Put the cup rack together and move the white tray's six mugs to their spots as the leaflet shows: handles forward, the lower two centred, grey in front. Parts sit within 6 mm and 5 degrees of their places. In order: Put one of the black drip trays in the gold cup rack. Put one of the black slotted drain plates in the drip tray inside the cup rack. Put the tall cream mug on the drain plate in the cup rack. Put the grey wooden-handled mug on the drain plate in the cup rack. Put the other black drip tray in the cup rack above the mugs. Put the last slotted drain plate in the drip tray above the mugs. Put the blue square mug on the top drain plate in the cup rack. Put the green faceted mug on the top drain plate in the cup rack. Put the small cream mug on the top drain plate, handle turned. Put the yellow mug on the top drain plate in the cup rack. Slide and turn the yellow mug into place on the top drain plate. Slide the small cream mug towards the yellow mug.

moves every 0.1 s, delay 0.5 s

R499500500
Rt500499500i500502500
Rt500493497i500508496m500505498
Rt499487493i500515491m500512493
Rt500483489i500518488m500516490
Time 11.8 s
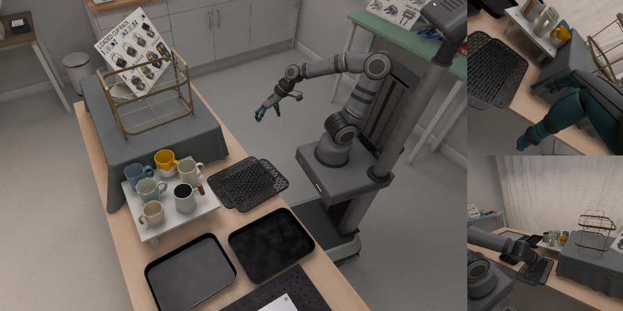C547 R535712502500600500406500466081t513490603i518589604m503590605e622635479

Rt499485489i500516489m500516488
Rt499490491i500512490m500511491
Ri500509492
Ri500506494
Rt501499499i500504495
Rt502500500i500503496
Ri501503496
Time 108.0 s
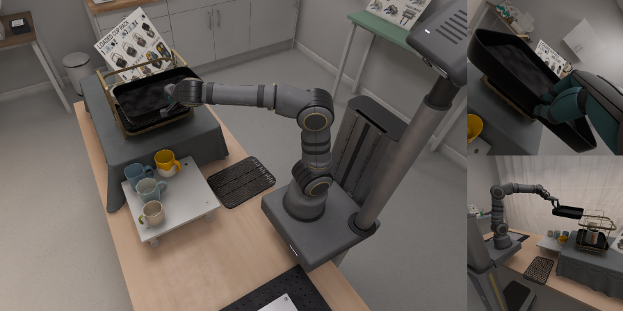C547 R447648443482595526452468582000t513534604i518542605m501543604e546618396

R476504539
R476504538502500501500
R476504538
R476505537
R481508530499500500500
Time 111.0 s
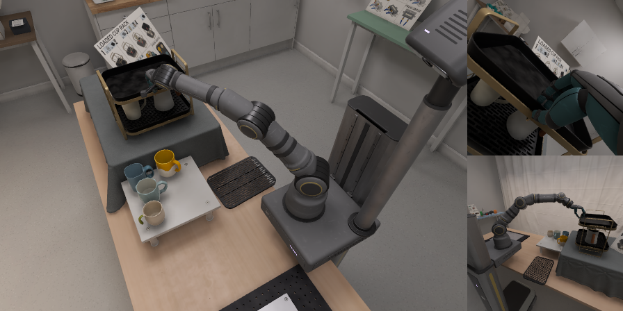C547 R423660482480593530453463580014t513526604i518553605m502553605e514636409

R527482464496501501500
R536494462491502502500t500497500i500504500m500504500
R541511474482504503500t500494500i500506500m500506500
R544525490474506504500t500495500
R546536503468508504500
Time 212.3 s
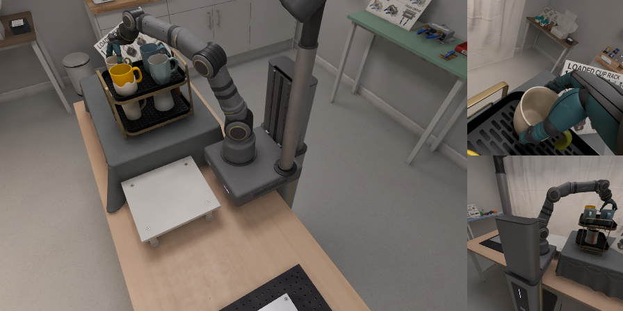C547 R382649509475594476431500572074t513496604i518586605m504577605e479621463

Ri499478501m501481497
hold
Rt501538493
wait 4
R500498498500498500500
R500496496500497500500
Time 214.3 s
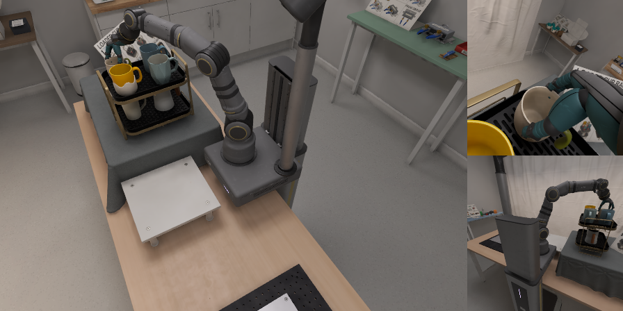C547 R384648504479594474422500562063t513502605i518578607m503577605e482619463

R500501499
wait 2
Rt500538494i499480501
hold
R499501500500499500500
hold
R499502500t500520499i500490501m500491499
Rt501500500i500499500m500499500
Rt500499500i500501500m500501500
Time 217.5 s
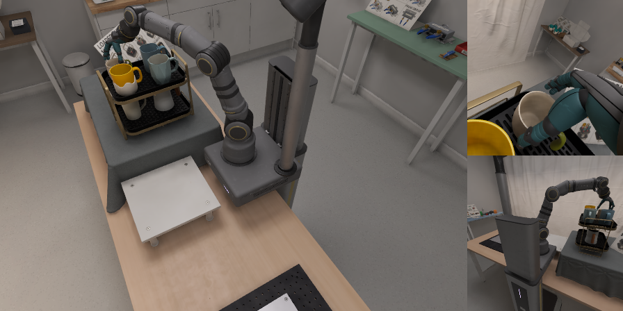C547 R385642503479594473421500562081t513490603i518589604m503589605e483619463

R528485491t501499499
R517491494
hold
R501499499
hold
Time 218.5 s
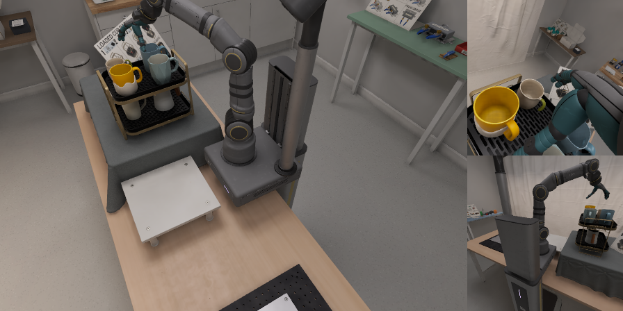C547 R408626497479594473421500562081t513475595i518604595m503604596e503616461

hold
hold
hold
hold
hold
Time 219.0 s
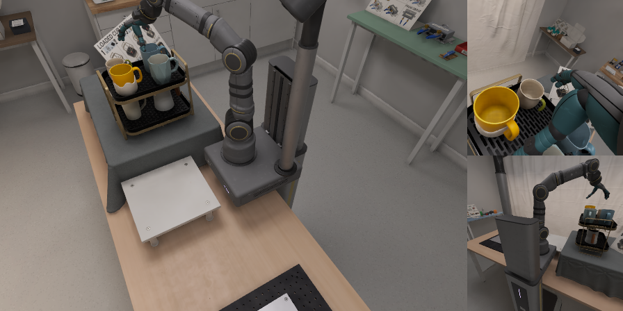C547 R408626497479594473421500562081t513475595i518604595m503604596e503616461

hold
hold
hold
hold
hold
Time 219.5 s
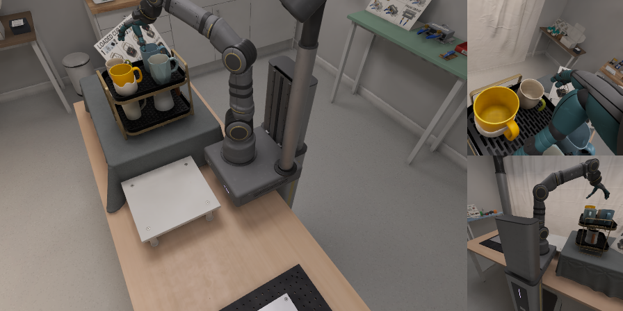C547 R408626497479594473421500562081t513475595i518604595m503604596e503616461

done
